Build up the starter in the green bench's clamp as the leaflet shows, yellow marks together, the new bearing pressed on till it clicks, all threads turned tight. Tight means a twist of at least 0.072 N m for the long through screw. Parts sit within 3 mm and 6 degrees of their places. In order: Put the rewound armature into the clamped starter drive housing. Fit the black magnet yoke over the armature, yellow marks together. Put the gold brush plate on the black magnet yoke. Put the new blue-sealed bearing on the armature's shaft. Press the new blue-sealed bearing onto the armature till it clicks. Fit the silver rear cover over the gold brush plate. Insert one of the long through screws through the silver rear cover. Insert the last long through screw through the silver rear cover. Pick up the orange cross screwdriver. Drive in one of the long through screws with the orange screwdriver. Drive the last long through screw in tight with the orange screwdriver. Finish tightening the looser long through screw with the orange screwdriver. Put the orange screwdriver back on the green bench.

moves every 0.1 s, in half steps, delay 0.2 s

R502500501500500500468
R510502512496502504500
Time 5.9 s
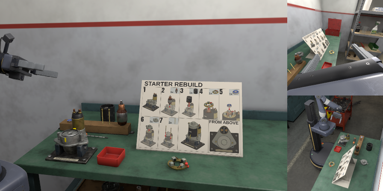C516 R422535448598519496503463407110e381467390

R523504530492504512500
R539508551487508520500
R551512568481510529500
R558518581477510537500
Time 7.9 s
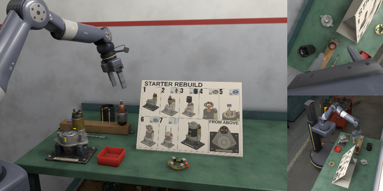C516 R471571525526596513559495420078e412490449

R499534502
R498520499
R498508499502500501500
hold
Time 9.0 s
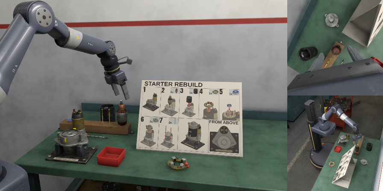C516 R471579527525595519561500421078e414492449

hold
R499502497
R496518498
R494538499
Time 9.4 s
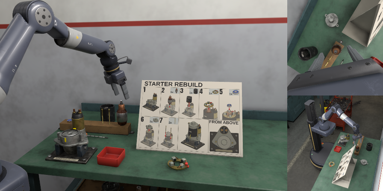C516 R471579527525595519561500421078e414492449

R494562499
R498578499
R500576500
R499564497
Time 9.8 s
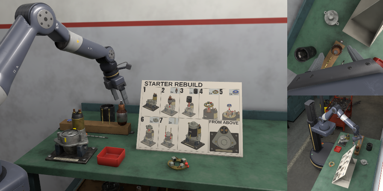C516 R470590527525595519561500420078e416496453

R499548497
R499532497
R499520497
R499514497
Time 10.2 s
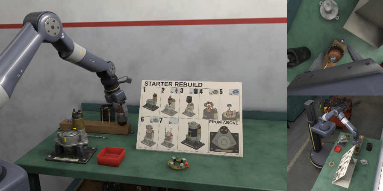C516 R470602527525595519561500420078e417500456

R501506498
hold
R499502497499500502460
R499502497499500502460
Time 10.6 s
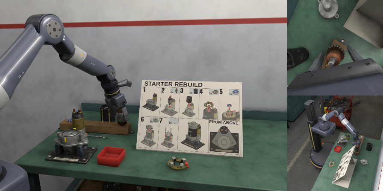C516 R470605527525595519561500421078e418501457

R501502498500500500460
R501502498500500500460
R499502497500500500460
R498502499500500500490
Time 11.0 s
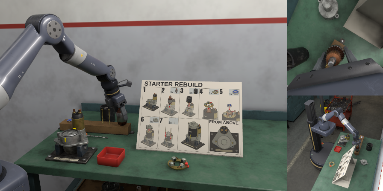C516 R470605527525595519561500421053e418501457

R498502499499500502490
R498502499499500502490
hold
hold
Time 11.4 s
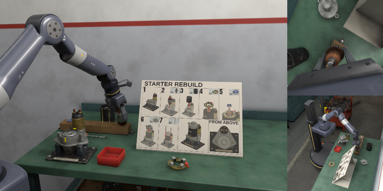C516 R470605527525595519561500420051e418501457

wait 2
R498484499
R498460499
R496424496501498498500
R489398486
R473392469502496501500
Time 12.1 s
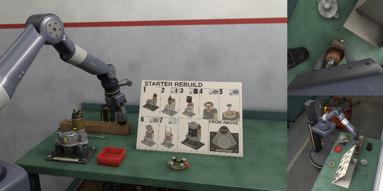C516 R470601527524595518561500421051e416498454

R461398453502494501500
R451408442501494498500
R447420437500494500500
R442428433500494500500
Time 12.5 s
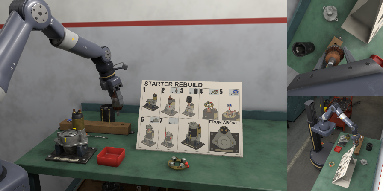C516 R464580519524595520563500423051e408484442

R440436429500494500500
R435444424500494500500
R432450421500492500500
R431462420500492500500
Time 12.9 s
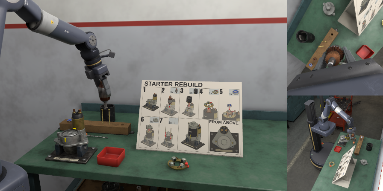C516 R451566505523595521567500426051e396473424

R428472416500494500500
R429492415501494498500
R432514418501494498500
R442542433500494500500
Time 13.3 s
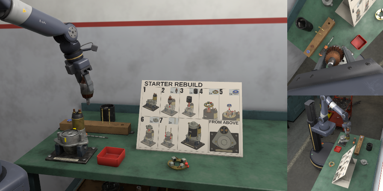C516 R436560487522595522571500429051e384467406

R456564449499494502500
R474564471
R488554485498498499500
R496536496
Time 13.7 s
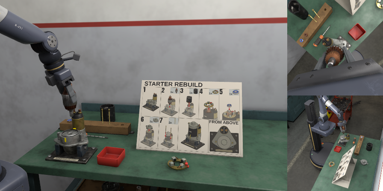C516 R425572474521595523574500432051e381467400

R499522497
R501506498
hold
R499492497
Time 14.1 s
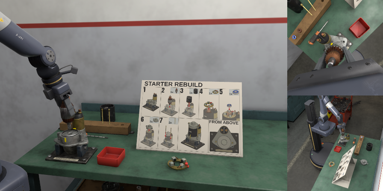C516 R424580474521595523574500433051e383467405

hold
hold
hold
hold
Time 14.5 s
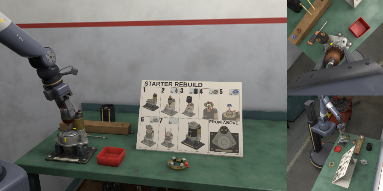C516 R424581473521595523574500433051e383467405

hold
R501494498
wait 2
R500494500
hold
R501494498502498501500
R501502498502496501500
R504512497503496499500
R501514498
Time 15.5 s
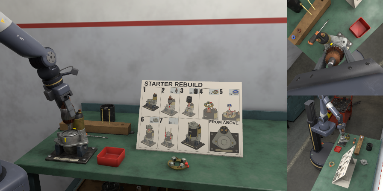C516 R424581474521595523574500433051e383467405

R499512497500498500500
R498516499
R501520498
R501520498
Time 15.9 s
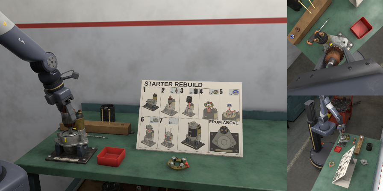C516 R425585473520595524576500435051e386468409

R499514497
R498508499
R500504500
R501498498
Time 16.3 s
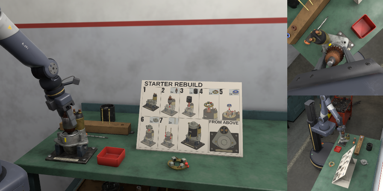C516 R425591473520595524576500435051e388469413

hold
hold
R501496498
R501500498500500500513
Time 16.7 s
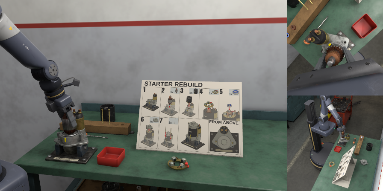C516 R425591474520595524576501435051e388469413

hold
hold
R501502498
hold
hold
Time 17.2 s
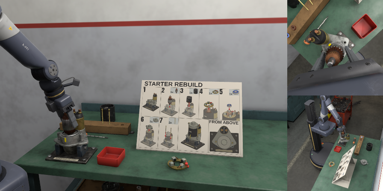C516 R425591474520595525576501435064e388469413

R501476498
R502450501500500500540
R503432515500500500540
R508428533500500500540
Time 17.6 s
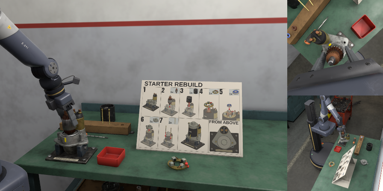C516 R425586474520595524576500435064e386468409

R517444564500500500536
R522470590
R524488602
R525494605
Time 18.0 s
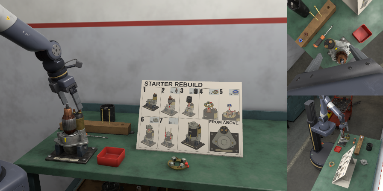C516 R428574487520595524576500435100e386468411

R526500603
R524504602
R524506602
R524508602
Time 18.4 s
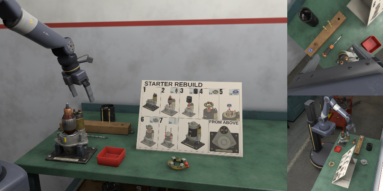C516 R433574507520595524576500435109e392472425

R525512600
R524514599
R525518600
R524522598
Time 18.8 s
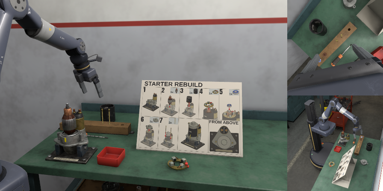C516 R439577532520595524576500435109e399484447

R523528597
R522534594501500498500
R522542590
R520548580
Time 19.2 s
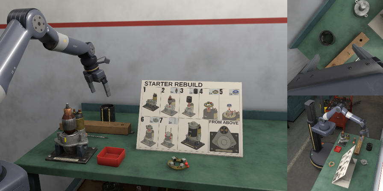C516 R443584554520595523576500435109e404502464

R515550555
R509548531
R504534513
R501524503
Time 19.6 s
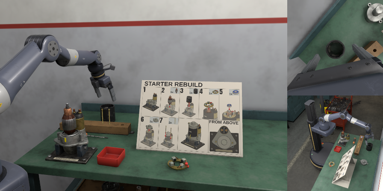C516 R446594566521595523576499435109e407517474

R501510498
hold
hold
hold
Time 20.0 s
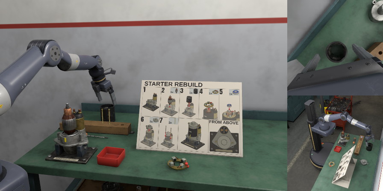C516 R447599568521595524576500435109e407522476

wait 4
R499498497
hold
hold
R500514496501506503500
R500532496501512503500
R500540496
R499538497
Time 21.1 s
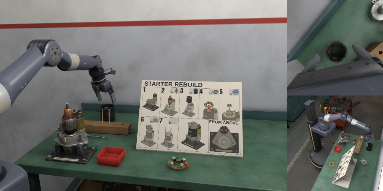C516 R447601567520595523574501433109e408523476

R501532498
R501524498
R501516498
R499510497
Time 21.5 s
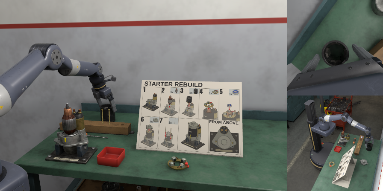C516 R447609567521595523572501431109e408526477

R499504497
hold
hold
R501498498500500500460
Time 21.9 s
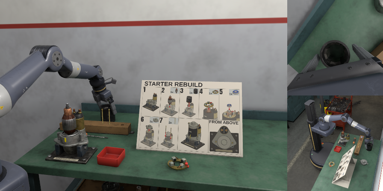C516 R447611567521595523572501431109e408527478

R501498498500500500460
R501500498500500500460
R501498498500500500460
R499498497500500500460
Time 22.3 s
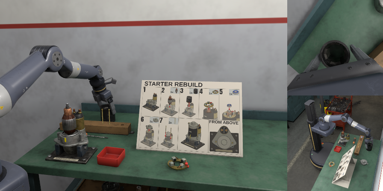C516 R447611567521595523572501431092e408527478

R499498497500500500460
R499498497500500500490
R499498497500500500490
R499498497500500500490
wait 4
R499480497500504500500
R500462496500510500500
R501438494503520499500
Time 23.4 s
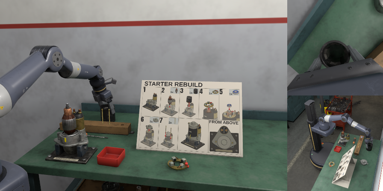C516 R447611567521595523572501431080e408527478

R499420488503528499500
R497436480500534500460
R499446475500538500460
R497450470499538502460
